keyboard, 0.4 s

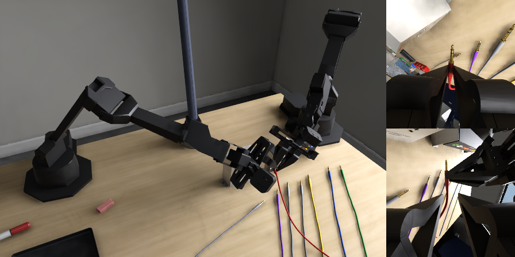R 221 645 679, 75 60 28, 53 -80 29, 23. L 246 669 719, -54 70 -47, 84 48 -25, 7. Camera 761, 0 59 81, 100 0 0

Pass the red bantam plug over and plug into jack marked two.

R> d7 f18 w12 i1 x5 L> x7
